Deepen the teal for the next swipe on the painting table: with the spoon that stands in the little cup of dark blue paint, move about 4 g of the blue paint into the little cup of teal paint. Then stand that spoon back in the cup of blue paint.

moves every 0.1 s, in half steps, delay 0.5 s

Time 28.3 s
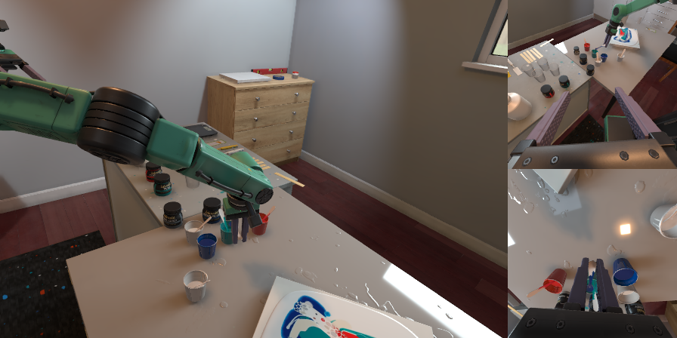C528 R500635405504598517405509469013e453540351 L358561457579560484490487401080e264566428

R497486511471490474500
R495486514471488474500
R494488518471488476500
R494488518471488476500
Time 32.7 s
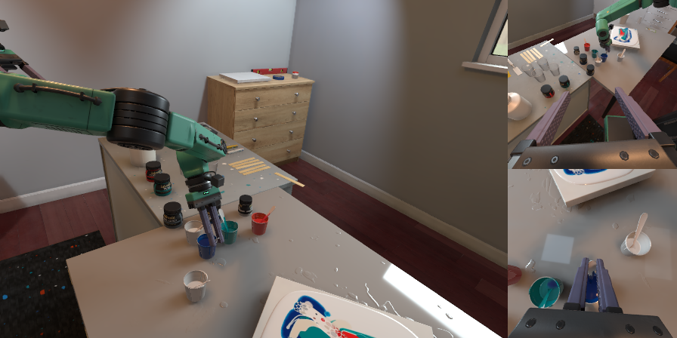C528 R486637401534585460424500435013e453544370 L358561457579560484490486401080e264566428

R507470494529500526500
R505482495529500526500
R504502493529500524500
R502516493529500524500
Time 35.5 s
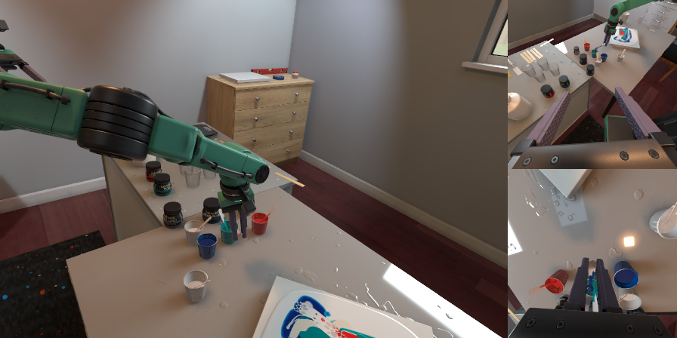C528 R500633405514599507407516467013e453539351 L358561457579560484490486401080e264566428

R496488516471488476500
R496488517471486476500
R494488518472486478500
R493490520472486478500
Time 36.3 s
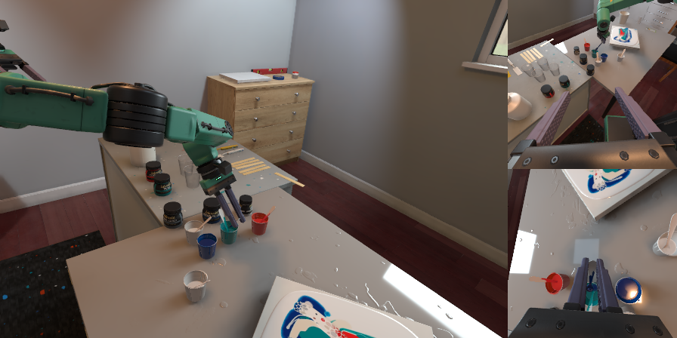C528 R500626410551582474424529442013e454541365 L358561457579560484490487401080e264566428

R494494518478486487500
R497498511488492493500
R498502507495498497500
R499502502
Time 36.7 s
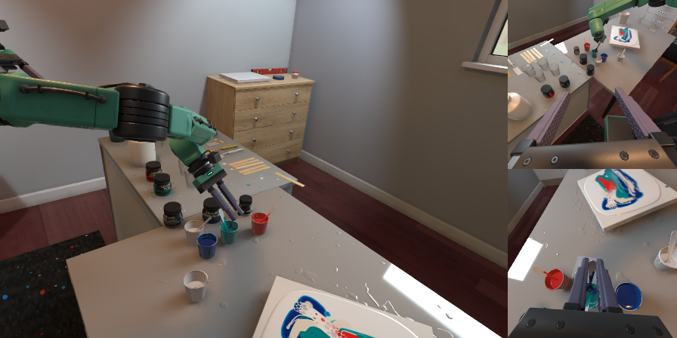C528 R498623414566566465436526428013e452543376 L358561457579560484490487401080e264566428

hold
hold
R499500502
R498492499503502503500
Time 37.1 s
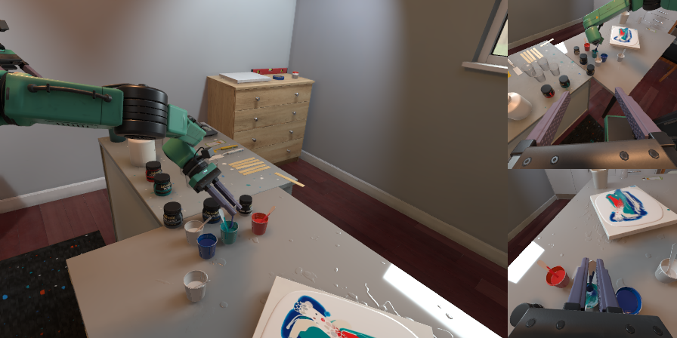C528 R498622417574556462444520420013e450545384 L358561457579560484490486401080e264566428

R494482491506506507500
R484480479507508513500
R476486469511510518500
R468496461509512520500
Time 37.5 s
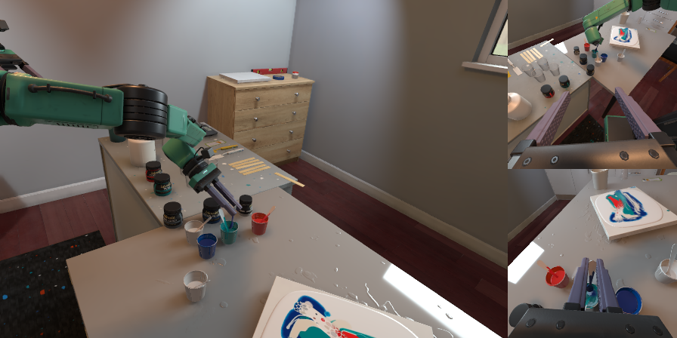C528 R498622417574556462444520420013e449546384 L358561457579560484490487401080e264566428

R463506458508514523500
R463514460506512525500
R468518463506510525500
R479528472504510526500
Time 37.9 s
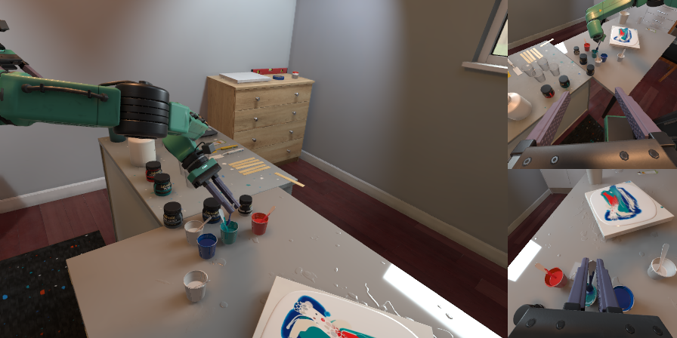C528 R496618414568563462439520423013e451543379 L358561457579559484490486401080e264566428

R492538484502510526500
R499544494501506520500
R501546504500504515500
R498544507
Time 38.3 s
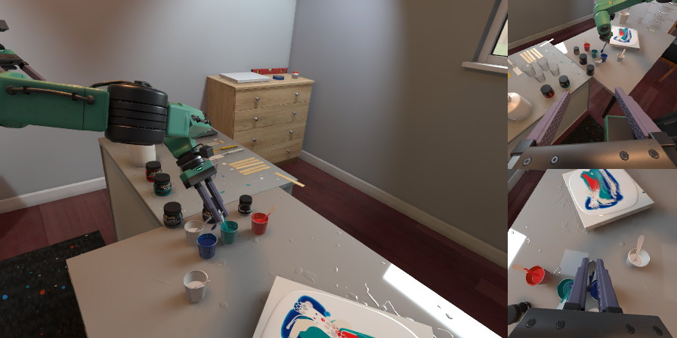C528 R488619404552576462430513430013e454540367 L358561457579559484490486401080e264566428

R496542507500500502500
R495536503
R497526503
R497514503
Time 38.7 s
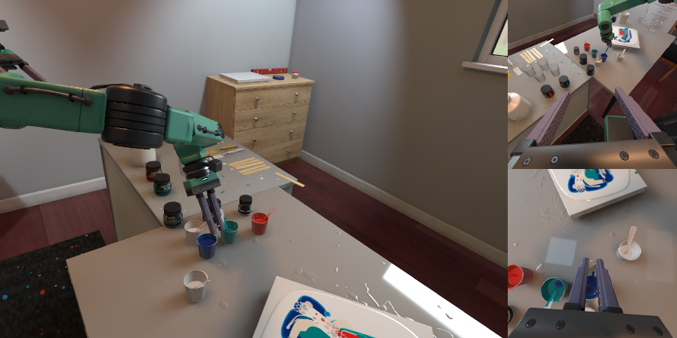C528 R486628400536584460424502435013e454541364 L358561457579560484490487401080e264566428

R499506502
hold
hold
hold
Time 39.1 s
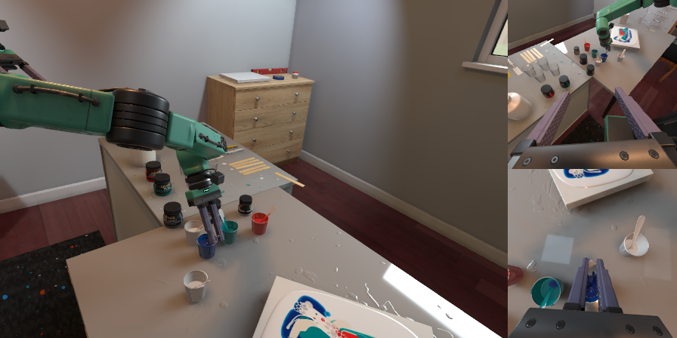C528 R486636401534585460424500435013e453544369 L358561457579560484490486401080e264566428

hold
hold
R503500497513500511500
R506498492524500521500
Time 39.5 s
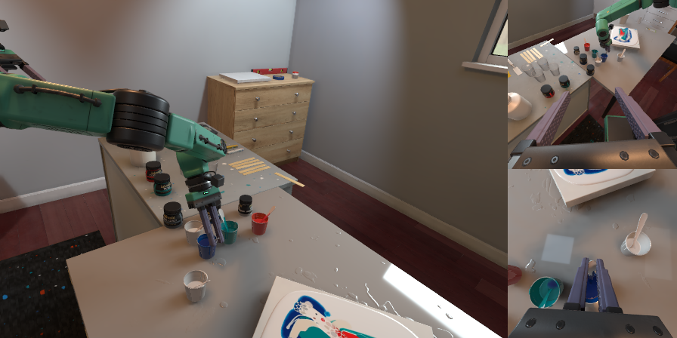C528 R486637401534585460424500435013e453544370 L358561457579560484490486401080e264566428

R507498488529500526500
R508496490529500526500
R508480492529500524500
R506468492529500524500
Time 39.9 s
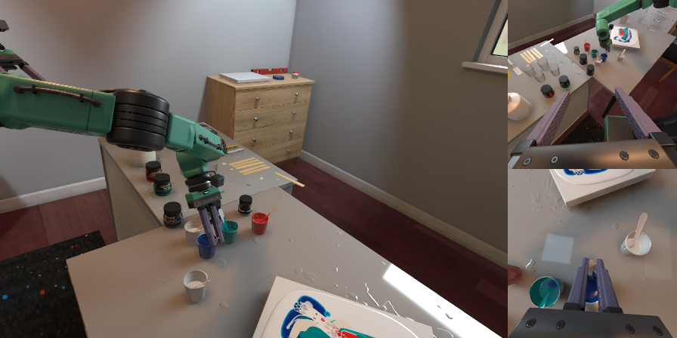C528 R486637401533586461424500435013e453544370 L358561457579560484490486401080e264566428

R504482493529500526500
R504504493529500526500
R503518495529500526500
R501524498529500524500
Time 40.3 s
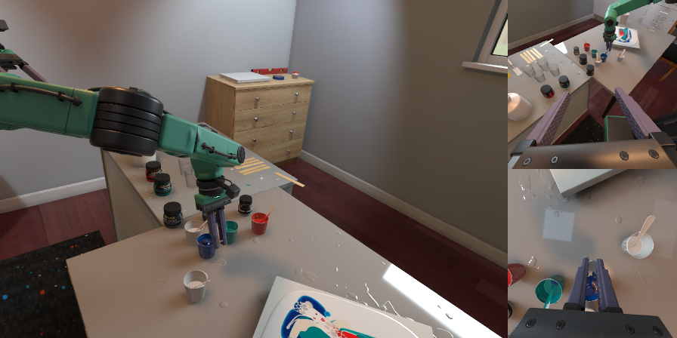C528 R488636398516597481424500435013e454540357 L358561456579560484490487401080e264566428

R500524498526500520500
R498518500521500517500
R497510503516500513500
R495506503508500506500
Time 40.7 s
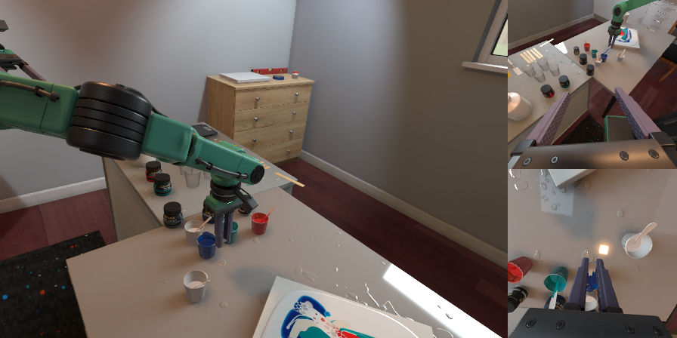C528 R490633397499600500424500435013e452537348 L358561457579559484490486401080e264566428

R495502503503502503500
R497500505500504502500
R502500510500510500500
R510498514500520500500
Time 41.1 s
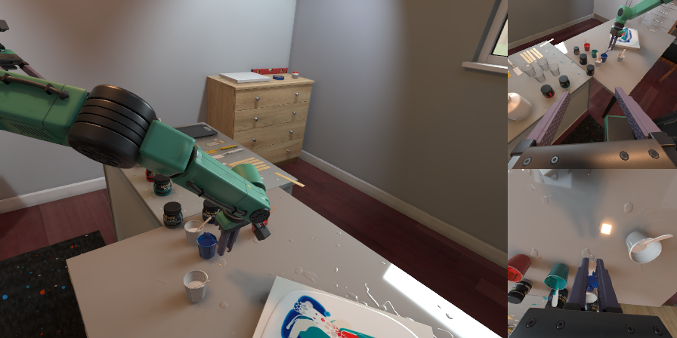C528 R491638395482596521424500435013e452539348 L358561457579560484490487401080e264566428

R516498521500528500500
R519498526500532500500
R521498528498534499500
R519498528498532499500
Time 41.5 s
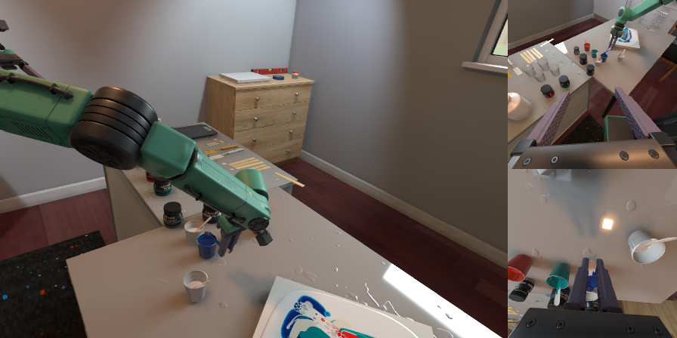C528 R492639396480595524422500437013e453540349 L358561457579560484490486401080e264566428

R512492524494524491500
R506486517485516483500
R500480510478508477500
R498478507475500473500
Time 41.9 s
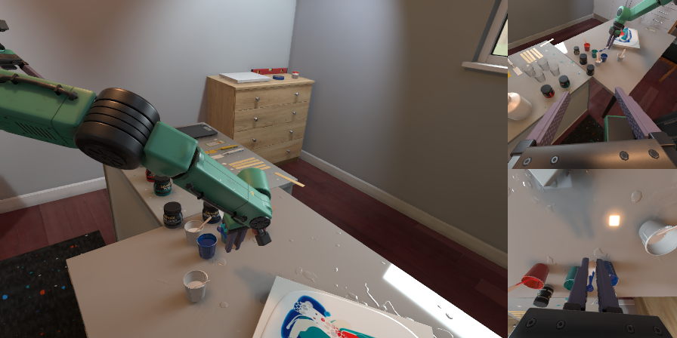C528 R496638399485595527412500452013e453541351 L358561457579560484490487401080e264566428

R497480505473496474500
R498482507471494474500
R496482509470492472500
R496484509472492472500
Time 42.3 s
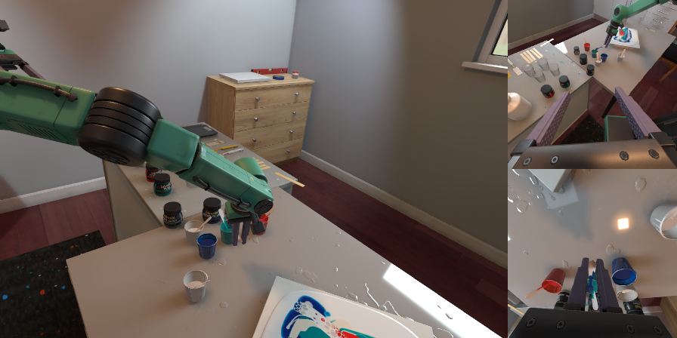C528 R500637404499598522405506470013e453540352 L358561457579560484490486401080e264566428

R496484509473492474500
R497486511471490476500
R495486514471488476500
R494488516471488476500
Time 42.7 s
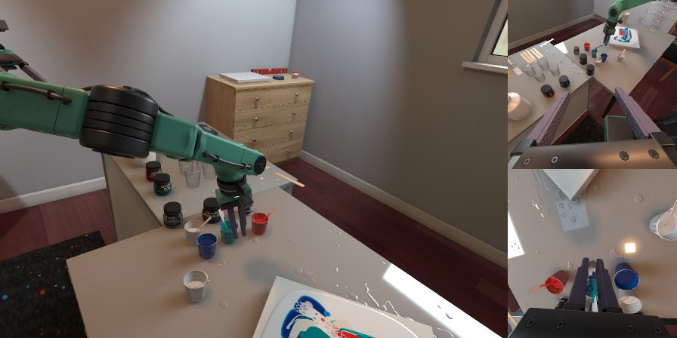C528 R500632406519598502408518465013e453539352 L358561457579560484490486401080e264566428

R494488518471486476500
R495488520471486476500
R495490520472486478500
R495492520470484481500
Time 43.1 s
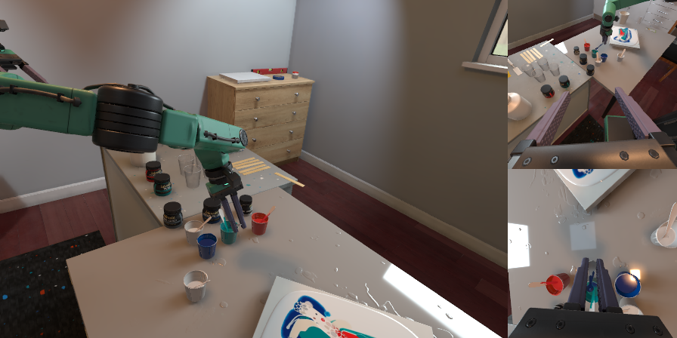C528 R500628407538591485416527453013e454539358 L358561457579560484490487401080e264566428

R493492520470484481500
R493492522471484483500e489506540
R493492520473484484500e489504538
R495494520478486487500
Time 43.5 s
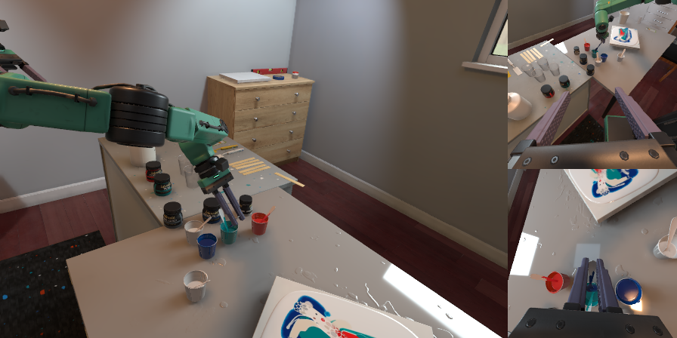C528 R499625411555578471427530439013e454542368 L358561457579560484490487401080e264566428

R495498514488492493500
hold
hold
hold
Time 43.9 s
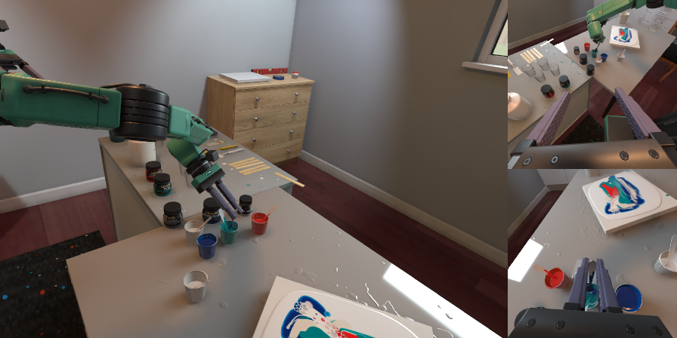C528 R498623415568564464437524426013e451544379 L358561457579560484490487401080e264566428

R499502502
R499500502
R498490499501502504500
R494482491504506507500
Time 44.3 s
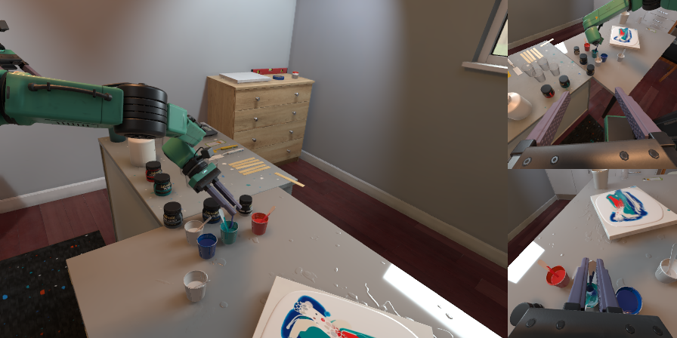C528 R498622417574556462444520420013e449545384 L358561457579560484490486401080e264566428

R484482479507510513500
R475486467511512518500
R468496461511512520500
R463506458507512521500
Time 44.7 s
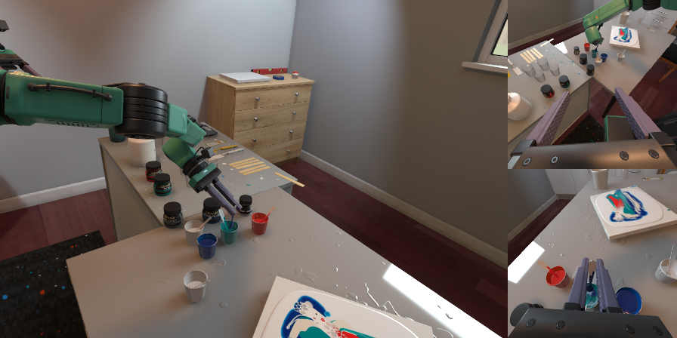C528 R498622417573557462444520420013e449545384 L358561457579560484490486401080e264566428

R463512460506512523500
R468518463504510526500
R481530472502510526500
R492540484502510526500
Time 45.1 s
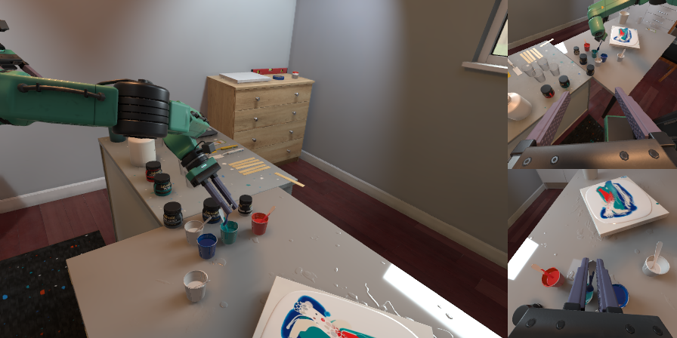C528 R494618411564567462436519426013e452542376 L358561457579559484490486401080e264566428

R499542494501506522500
R500544502501504514500
R498544507501502506500
R496542507500500502500
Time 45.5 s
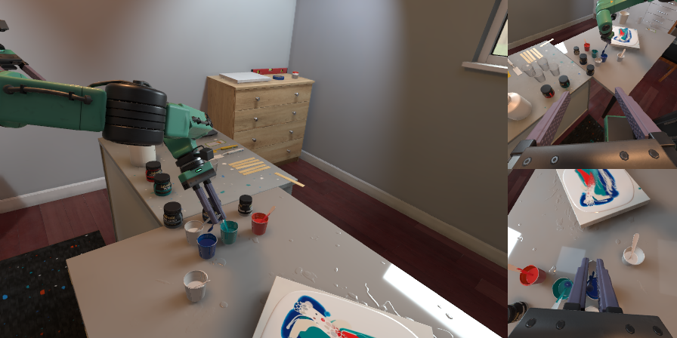C528 R487621402548579461428510432013e454540365 L358561457579559484490486401080e264566428

R495536505
R497528503
R497516503
hold
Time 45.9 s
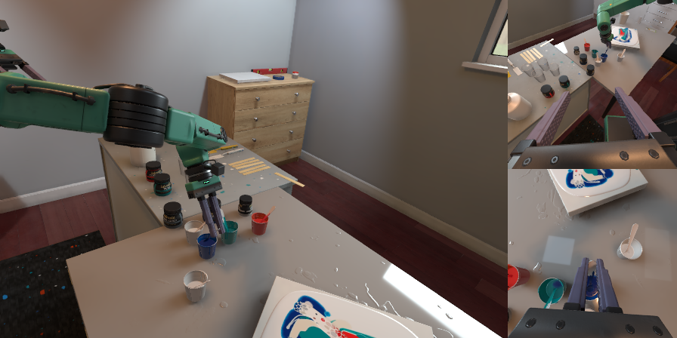C528 R487630401534585460424500436013e454541366 L358561457579560484490487401080e264566428

hold
hold
hold
hold
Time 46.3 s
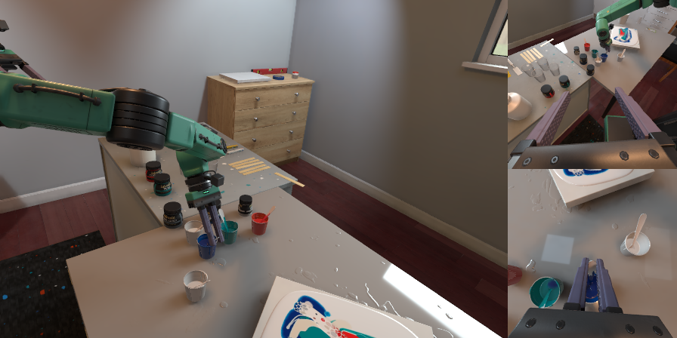C528 R486637401534585460424500435013e453544370 L358561457579560484490486401080e264566428

R500500502
hold
hold
hold
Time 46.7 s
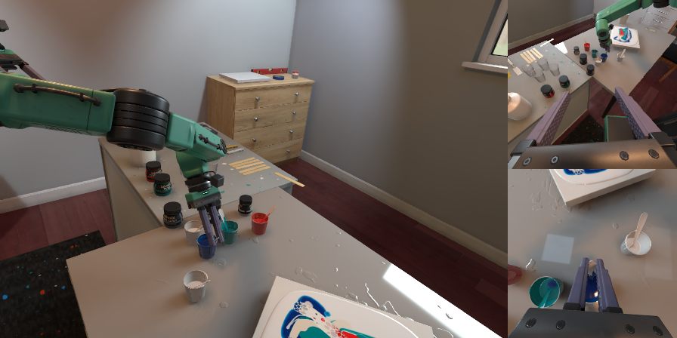C528 R486637401534585460424500435013e453544370 L358561457579560484490486401080e264566428

R501500496513500511500
R506498490524500521500
R507498488529500526500
R506496490529500526500
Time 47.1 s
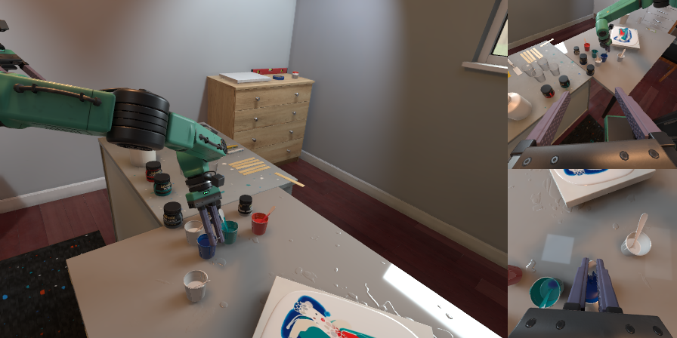C528 R486637401534585460424500435013e453544370 L358561457579560484490486401080e264566428

R508482492529500524500
R509470494529500524500
R505482495529500526500
R502502493529500526500
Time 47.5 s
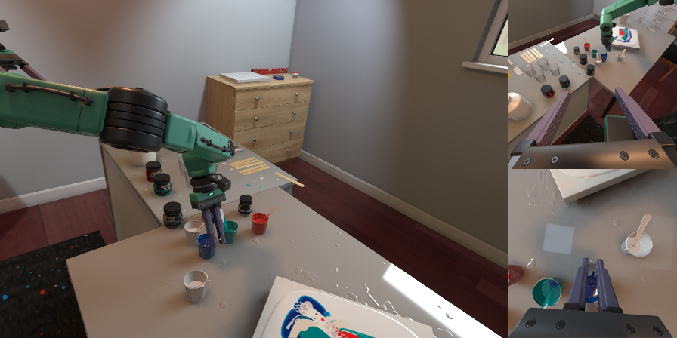C528 R487636400525592470424500435013e454542364 L358561457579559484490486401080e264566428

R503516495529500526500
R501524496529500524500
R500524498526500520500
R498520500521500517500
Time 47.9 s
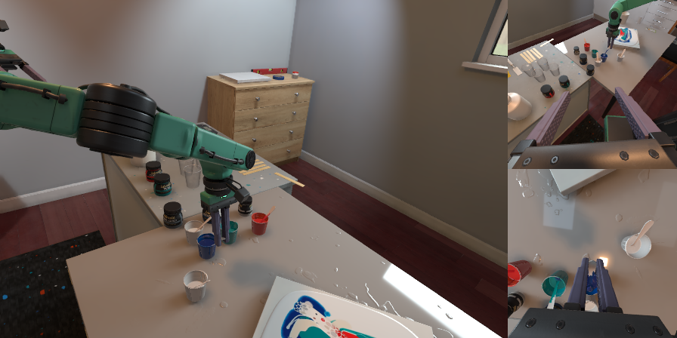C528 R489632397507599492424500435013e453538351 L358561457579559484490486401080e264566428

R497512503516500513500
R497506503508500506500
R495502503503502503500
R495500505500504502500
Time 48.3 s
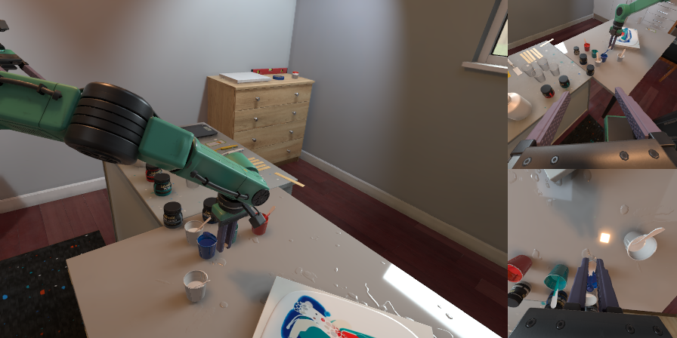C528 R491636395488598514424500435013e452538347 L358561457579560484490486401080e264566428

R502498510500510500500
R510498514500520500500
R516498521500528500500
R521500526500532500500
